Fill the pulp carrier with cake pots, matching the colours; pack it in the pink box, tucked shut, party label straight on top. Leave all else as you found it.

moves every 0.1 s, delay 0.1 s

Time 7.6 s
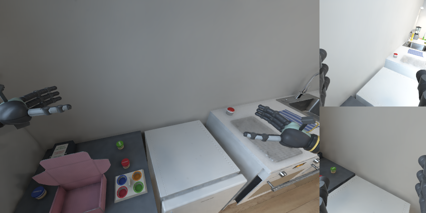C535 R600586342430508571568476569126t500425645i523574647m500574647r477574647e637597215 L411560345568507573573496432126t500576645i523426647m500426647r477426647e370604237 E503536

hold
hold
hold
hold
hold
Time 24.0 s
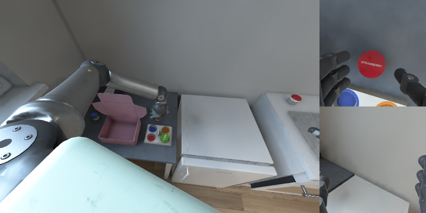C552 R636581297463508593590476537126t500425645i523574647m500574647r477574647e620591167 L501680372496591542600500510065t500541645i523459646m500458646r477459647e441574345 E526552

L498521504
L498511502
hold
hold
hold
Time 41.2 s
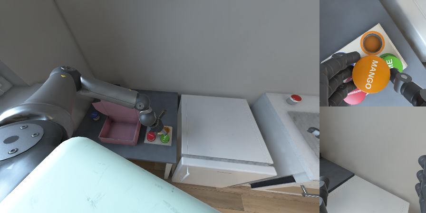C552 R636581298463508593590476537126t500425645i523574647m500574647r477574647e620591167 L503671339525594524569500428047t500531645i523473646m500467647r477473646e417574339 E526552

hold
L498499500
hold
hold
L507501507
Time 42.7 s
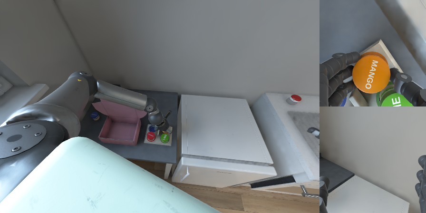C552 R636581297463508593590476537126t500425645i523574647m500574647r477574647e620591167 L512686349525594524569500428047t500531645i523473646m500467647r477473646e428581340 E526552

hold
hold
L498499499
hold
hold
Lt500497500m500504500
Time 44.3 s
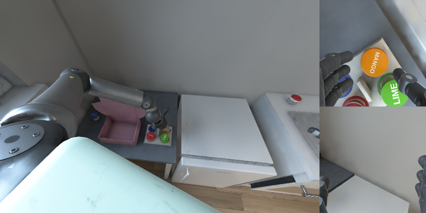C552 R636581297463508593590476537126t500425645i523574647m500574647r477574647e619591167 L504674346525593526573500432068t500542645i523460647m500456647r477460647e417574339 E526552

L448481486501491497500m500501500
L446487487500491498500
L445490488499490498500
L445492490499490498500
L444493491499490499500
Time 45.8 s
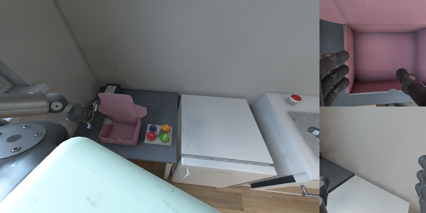C552 R636580298463508593589476537126t500425645i523574647m500574647r477574647e621591168 L418657345512593534598494482070t500544645i523458647m500457647r477457647e366543280 E526552

L448498519501491503500e498496488
L449502520502491503500e499500494
L451508522503490502500e500503502
L455515523504490502500e501506509
L463524525506491503500e503511520
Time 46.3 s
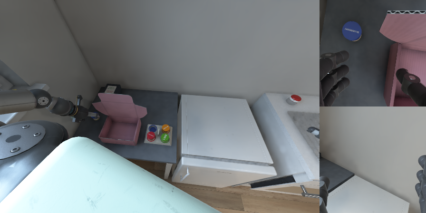C552 R636581298463508593590476537126t500425645i523574647m500574647r477574647e621591168 L391660358502592539600498500070t500544645i523458647m500457647r477457647e366543279 E526552

L472531525506491503500e505514527
L483529522506493501500e506514527
L492522517505496500500e506511522
L497512507503498501500e503507511
Le501504504
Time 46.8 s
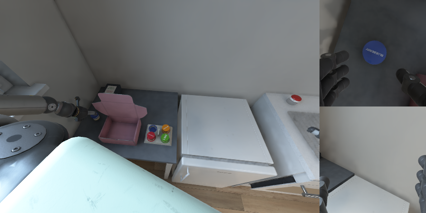C552 R636581298463508593590476537126t500425645i523574647m500574647r477574647e621591167 L383673368496589546600500510070t500544645i523458647m500457647r477457647e368549290 E526552

hold
L500499498
L500501501t500498500i500501500m500501500r500502500
L500510506t500497500r500501500
L501519511t500494500i500503500m500503500r500503500
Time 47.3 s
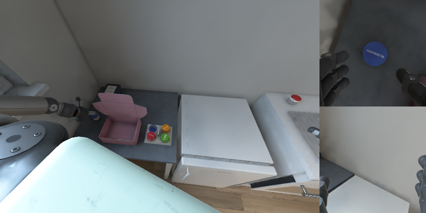C552 R636581298463508593590476537126t500425645i523574647m500574647r477574647e621591168 L383675370495588547599500510069t500544645i523458647m500457647r477458647e369550293 E526552

L501524514t500499500i500500499m500500499r500500499
L500525514i500501500m500501500r500501500
L499523512
L499518509m500501500
L499510504
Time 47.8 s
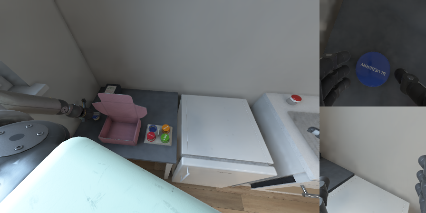C552 R636580298463508593590476537126t500425645i523574647m500574647r477574647e621591167 L383687376495588546599500510066t500542645i523459647m500458647r477459647e375558305 E526552

hold
hold
hold
hold
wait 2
L501499499
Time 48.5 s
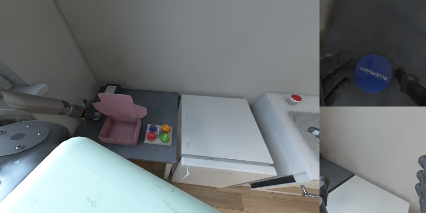C552 R636581298463508593590476537126t500425645i523574647m500574647r477574647e621591167 L383688377495588547599500510065t500542645i523459647m500459647r477459647e376558306 E526552

hold
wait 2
Lt500497500i500503500m500504500r500503500
Lt500493500i500507500m500507500r500507500
Lt500490500i500510500m500510500r500510500
Lt500488500i500512500m500511500r500512500
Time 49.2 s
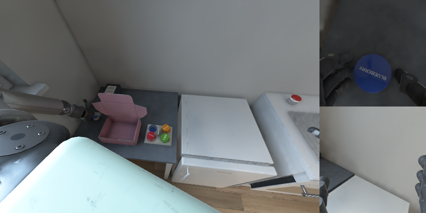C552 R636580298463508593590476537126t500425645i523574647m500574647r477574647e621591167 L383688377495588547599500510055t500538645i523464647m500464647r477465647e376558306 E526552

Lt500498500i500501500m500501500r500501500
Lt500495499i500502499m500502499r500502499
Lt500495498i500501499m500504499r500501499
hold
Lt500494499i500503500m500506500r500503500
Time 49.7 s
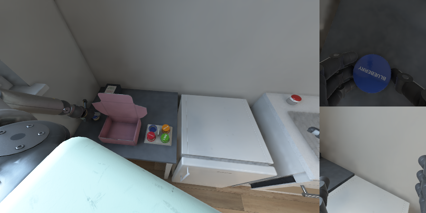C552 R636580298463508593590476537126t500425645i523574647m500574647r477574647e621591167 L383688377495588547599500510048t500532644i523470646m500467646r477470646e376558306 E526552

hold
Lm500507499
Li500502500m500508499r500502500
hold
L500493495
L501483489
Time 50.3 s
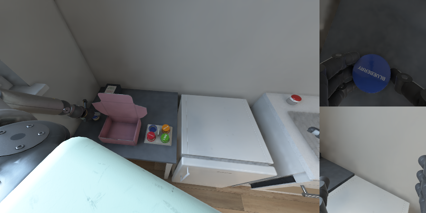C552 R636580298463508593590476537126t500425645i523574647m500574647r477574647e621591167 L383687376495588546600500510047t500532644i523472646m500467647r477473646e375558305 E526552

L503472481500499500500
L506465472500498500500t500494500m500508499
L512463466501498500500
L520465465501498500500e487483461
L529470468501498500500e491488467
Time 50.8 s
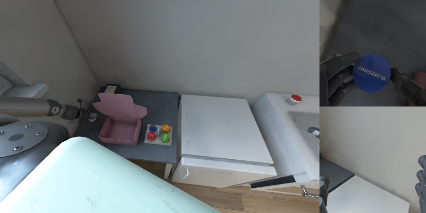C552 R636580298463508593590476537126t500425645i523574647m500574647r477574647e621591167 L388671362493588547599501513047t500532645i523472646m500467647r477473646e367547287 E526552

L537477472501498500500e495494479
L543485475500498499500
L547492479
L549496482500499499500
L551499483
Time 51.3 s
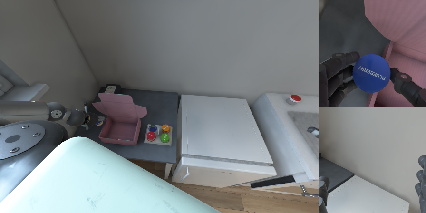C552 R636581298463508593590476537126t500425645i523574647m500574647r477574647e621591168 L411663349493588547599500516047t500532645i523472646m500467647r477473646e367547285 E526552

L551500486
L551499488499499499500
L552498490
L553498492498500499500
L553497494
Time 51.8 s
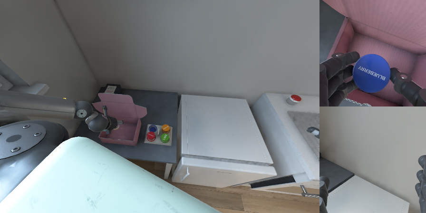C552 R636581298463508593590476537126t500425645i523574647m500574647r477574647e621591167 L439663343493589546599499517047t500532645i523472646m500467647r477473646e377557307 E526552

L553497497498500499500e556523567
L553499499498500500500
L552502502498500500500e573514558
L553506501498501500500e578505549
L551510499e583496542
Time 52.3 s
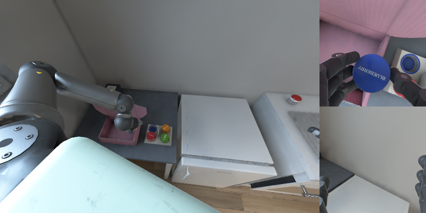C552 R636581298463508593590476537126t500425645i523574647m500574647r477574647e620591167 L468663342495590544599498515047t500532645i523472646m500467647r477473646e411565338 E526552

L549512494500502501500e587493533
L547514488501502501500e590494523
L539514484502502501500e584496512
L529511483502502501500e567498504
L517506486e544499499
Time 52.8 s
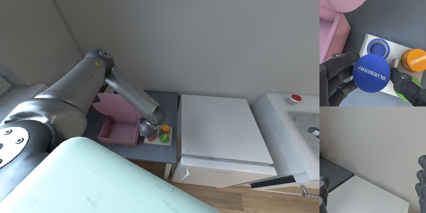C552 R636581297463508593590476537126t500425645i523574647m500574647r477574647e619591167 L490670337495588546599500511047t500532645i523472646m500467647r477473646e454563348 E526552

L506502493
hold
hold
hold
hold
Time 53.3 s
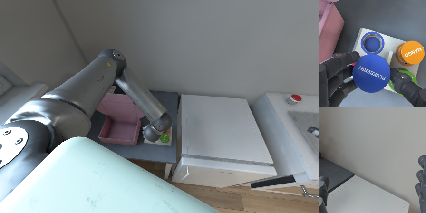C552 R636580298463508593590476537126t500425645i523574647m500574647r477574647e620591167 L492671336495588546599500511047t500532645i523472646m500467647r477473646e460563348 E526552

L498500511
L495501524
L492503533
L492507534e464504498
L494516525e470516496
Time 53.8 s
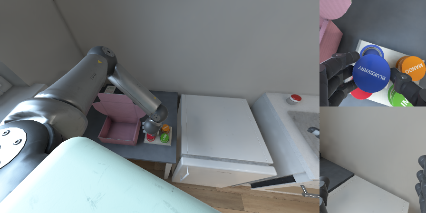C552 R636580298463508593590476537126t500425645i523574647m500574647r477574647e620591167 L490673348494588546599500511047t500532645i523472646m500467647r477473646e447562348 E526552

L496523512e481524494
L499523503e492521495
L499519500
L500515499
L499513499
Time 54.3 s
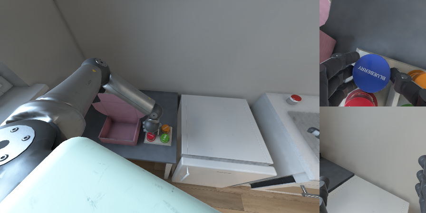C552 R636581297463508593590476537126t500425645i523574647m500574647r477574647e620591167 L489684352495589546599500511047t500532645i523472646m500467647r477473646e442571346 E526552

L498508499
hold
L499499499501500500500
hold
hold
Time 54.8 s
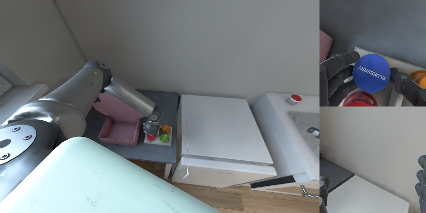C552 R636581297463508593590476537126t500425645i523574647m500574647r477574647e620591167 L490686352495588547599500511047t500532645i523472646m500467647r477473646e443572346 E526552

hold
hold
L498500500
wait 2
L498499499
hold
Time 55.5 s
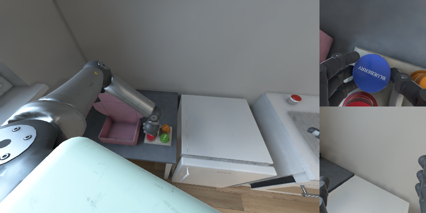C552 R636581297463508593590476537126t500425645i523574647m500574647r477574647e620591167 L489686352495588547599500511047t500532645i523472646m500467647r477473646e443572346 E526552

hold
Lt500497499m500504499
Lt500499500i500499500m500501500
L499498499t500501500m500499500r500499500
Lm500499500
L499498500t500501500i500498500m500499500r500498500
L499496500t500501500i500498500m500499500r500498500
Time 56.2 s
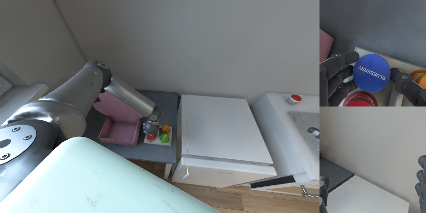C552 R636581297463508593590476537126t500425645i523574647m500574647r477574647e620591167 L489686351495588547599500511050t500533645i523472646m500465647r477473646e443572346 E526552

L499488500t500506500i500494500m500495500r500494500
L500479499499501500500t500509499i500491500m500492499r500490500
L505472495496503499500t500511499i500488500m500490499r500487500
L512470491493505499500i500490500r500489500
L519477486490509500500t500505500m500497500
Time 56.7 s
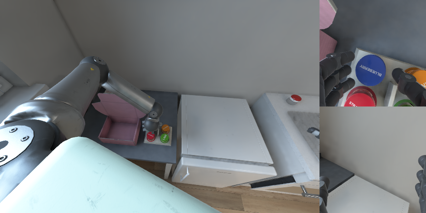C552 R636581297463508593590476537126t500425645i523574647m500574647r477574647e620591167 L491676350497590544600500508066t500541645i523462646m500457647r477462646e440565347 E526552

L523486483488513501500m500501500
L517492485489513500500
L509494489491510499500
L501497494495505499500
hold
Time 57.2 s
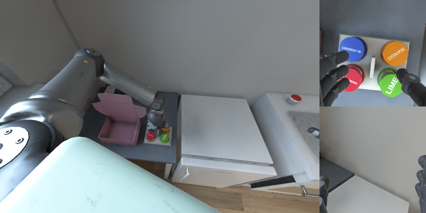C552 R636581297463508593590476537126t500425645i523574647m500574647r477574647e620591167 L499670343503596527599500489070t500545645i523457646m500457646r477457646e439561348 E526552

hold
hold
hold
Lt500504501i500490501m500496501r500490501
Lt500515503i500472499m500486503r500471499
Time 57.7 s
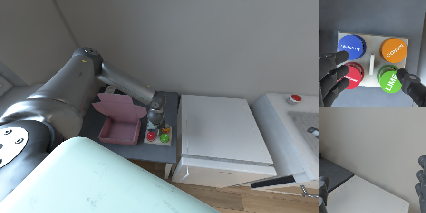C552 R636581297463508593590476537126t500425645i523574647m500574647r477574647e620591167 L500671343503596526599500488070t500545645i523457646m500457646r477457646e439561348 E526552

Lt500524501i500453491m500476501r500457494
Lt500526499i500455487m500475499r500458489
Lt500520498i500466484m500481498r500468486
Lt500511498m500490498r500482489
Lt500505499i500493494r500490492
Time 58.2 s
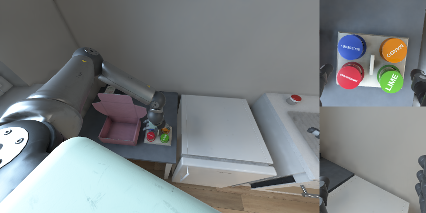C552 R636581297463508593590476537126t500425645i523574647m500574647r477574647e620591167 L500671343503596526599500488126t500573646i523403634m500428647r477406636e439561348 E526552

Lr500494495
Li500496496
Ri500505498r500505498 Lr500496496
Ri500514493r500514493 Lr500498498
Ri500523487r500523487
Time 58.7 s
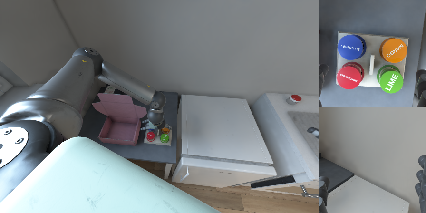C552 R636581297463508593590476537126t500425645i523576646m500574647r477576646e620591167 L500671343503596526599500488126t500576645i523402633m500426647r477399630e439561348 E526552

Lr500497497
Ri500513491r500513491 Li500494494
Ri500510492r500510492
hold
Li500496496
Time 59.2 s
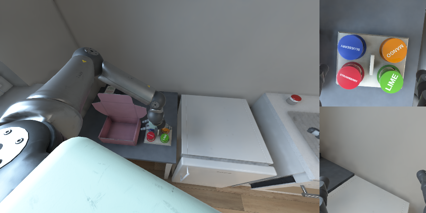C552 R636581297463508593590476537126t500424645i523599632m500574647r477599632e620591167 L500671343503596526599500488126t500576645i523401632m500426647r477400631e439561348 E526552

R497500500t500502500m500499500 Lt500498500m500502500r500498498
R488507501499499500500t500505500m500495500 Lt500495500m500505500
R478516503498497501500t500508500m500492500 Lt500492500m500509500
R467525505497496502500t500510500m500490500 Lt500490500m500510500
R461531507496495503500t500511500m500489500 Lt500490500i500496496m500511500
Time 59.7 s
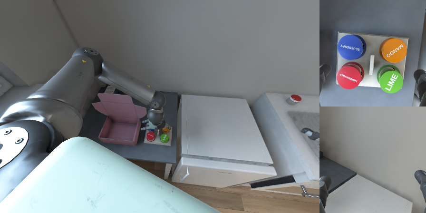C552 R630586299461509591589478540119t500430645i523602629m500567647r477602629e618594167 L499671343503596526599500488119t500570646i523402633m500433647r477400632e439561348 E526552

R457535507496495503500t500509500m500489500 Lt500491500m500511500
R457535507496495502500t500507499m500489499 Lt500493499m500511500
R456535507495494502500t500506499m500489499 L499499499t500494499m500511500
R457533507495494502500t500506500m500489500e500507507 Lt500494499m500511500
R457534507495495503500t500507500m500489500e499509509 Lt500493500m500511500
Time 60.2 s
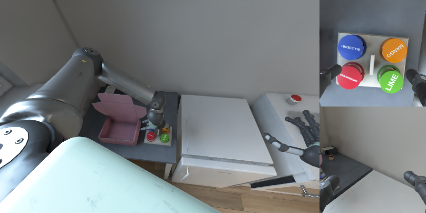C552 R607605303451514586585486551091t500442645i523602629m500551646r477602629e616599169 L500670343503596526599500489091t500558645i523402633m500449647r477400632e439561348 E526552

R457535507496495503500t500508500m500489500 Lt500492500m500512500
R457535507496494502500t500509500m500488500 Lt500491500m500512500
R457534507495494502500t500509500m500488500 Lt500491500m500512500
R458533507495495502500t500509500m500490500 Lt500491500m500512500
R460532506495495502500t500509500m500495500 Lt500491500m500512500
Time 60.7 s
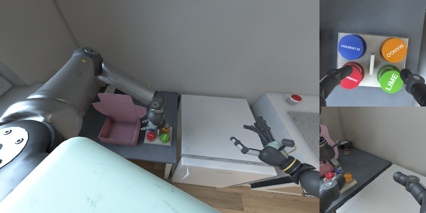C552 R585624307442518579580495560065t500452645i523602629m500535647r477602629e613607175 L500670343503596526599500489065t500548645i523402633m500466647r477400632e439561348 E526552

R467526505496496502500t500509500m500497500 Lt500491500m500512500
R476518503498497501500t500509500 Lt500491500m500512500
R487510501t500510500 Lt500490500m500506500
R496503500499500500500t500503499m500494499 Lt500489500m500505500
Rt500510498i500496504m500482496r500496504 Lt500488500
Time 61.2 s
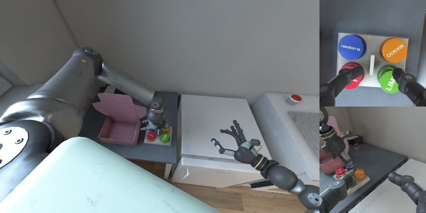C552 R572635309437520575577500564049t500464645i523602629m500531646r477602629e610612180 L500670342503596526599500488038t500536645i523402633m500481647r477400632e439561347 E526552

Rt500502500i500501500m500500501r500501500 Lt500487500
Rt500503500i500501500m500499500r500501500 Lt500487500
Rm500510502 Lt500497499i500496497m500505498
R499498499 Lt500498500i500496496m500501500
R499498498 Lt500497500i500496496
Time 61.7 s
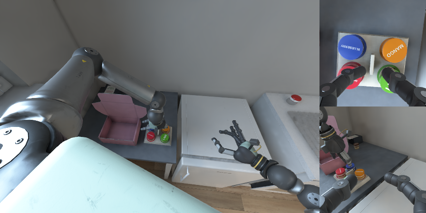C552 R572635309438521575577500564041t500468645i523602630m500527646r477602630e610612180 L500670343503596526599500488021t500523645i523401632m500484646r477400632e439561348 E526552

Rm500502500 Lt500496499i500498498m500502499
Lt500493498i500503502m500507497r500499499
Lt500498500i500499499m500499500r500497497
Lr500496496
L499506499r500496496
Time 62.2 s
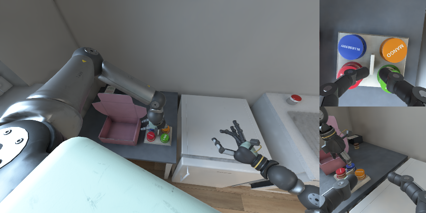C552 R572635309438521575577500564044t500468645i523603629m500530647r477603629e610612180 L500670343503596526599500488014t500518644i523400631m500487645r477401632e439561348 E526552

L499517499r500497498
L498525498
L498527498r500496496
L498525498500499500500r500498498e506514498
L499522499e508512498
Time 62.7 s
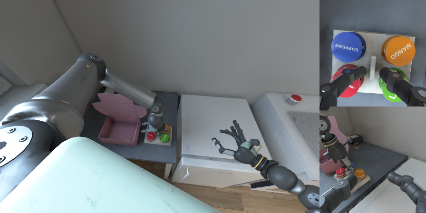C552 R572635309438521575577500564044t500468645i523603629m500530647r477603629e610612180 L499681342503597526599500489018t500519645i523398629m500483646r477398630e441568346 E526552

L500515499
L499506499
hold
hold
hold
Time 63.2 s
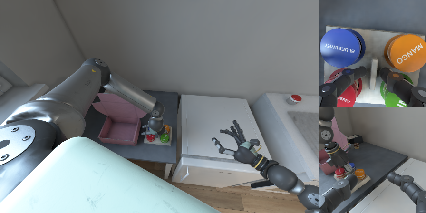C552 R572635309438521575577500564044t500468645i523603629m500530647r477603629e610612179 L499687342503597526599500489018t500519645i523398629m500484646r477398629e442570346 E526552

Lt500498500m500501500
Lt500495500m500504500
Lt500495500m500504500
Lt500495500m500504500
Lt500495500m500505500
Lt500495500
Lt500500499m500505500
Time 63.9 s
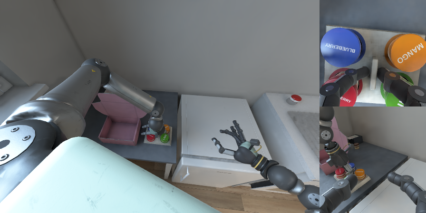C552 R572635309438521575577500564044t500468645i523603629m500530647r477603629e610612180 L499687342503597526599500489007t500513645i523398629m500489647r477398629e442571346 E526552

Lt500497499m500503499
Lt500493497i500503503m500510495r500504503
Lt500487495i500505504m500516492r500506505
Lt500487494i500506505m500518491r500506505
Lt500487494i500506505r500506505
Li500506505m500518491r500506505
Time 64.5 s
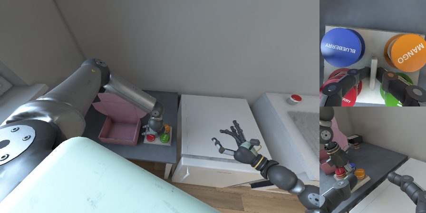C552 R572635309438521575577500564044t500468645i523603629m500530647r477603629e610612179 L499687342503597526599500489003t500511645i523402633m500491646r477403634e442571346 E526552

Li500507505r500507505
Li500507505r500507504
Li500507504r500507504
Li500507504r500507504
Li500507504r500507504
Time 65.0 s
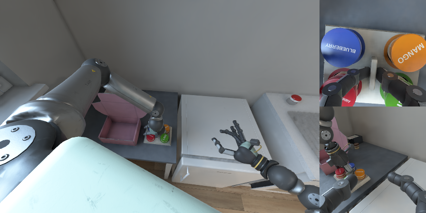C552 R572635309438521575577500564044t500468645i523603629m500530647r477603629e610612179 L499687342503597526599500489003t500511645i523412640m500491646r477413640e442571346 E526552

L500498499i500507504r500507504
Li500507504r500506503
hold
hold
L499485499r500504502
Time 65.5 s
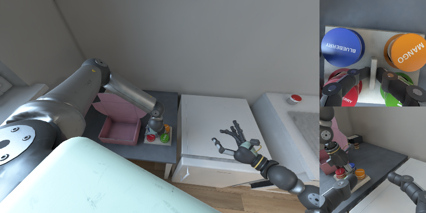C552 R572635309438521575577500564044t500468645i523603629m500530647r477603629e610612179 L499686342503597526599500489003t500511645i523421645m500491646r477419644e442571346 E526552

L498470497
L493458491
L485453484
L472457484
L460466488e459478493
